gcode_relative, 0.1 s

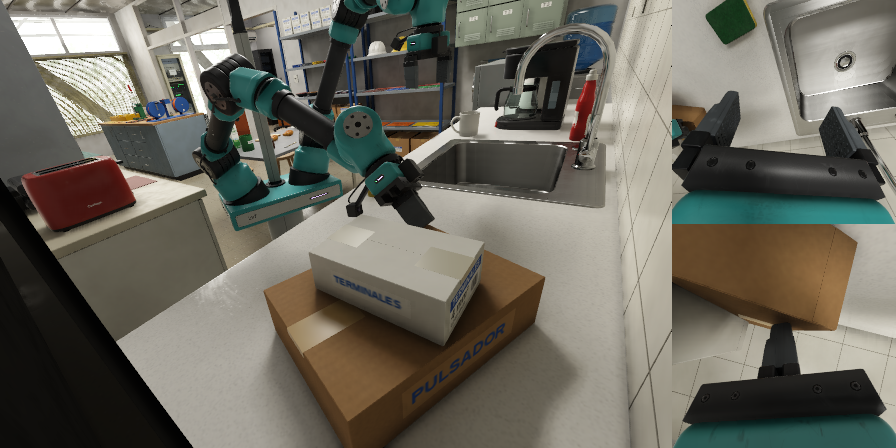R 907 -9 102, 73 11 -67, -47 80 -38, 0. L 598 295 281, 0 0 -100, 0 100 0, 94. Camera 1246 -316 346, -81 37 -46, 47 87 -13

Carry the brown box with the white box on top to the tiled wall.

T1 G91 G1 X-0.5 Y0.1 Z0.0 A0.0 B0.0 C0.0 S0.5
T2 G91 G1 X0.0 Y-0.1 Z0.0
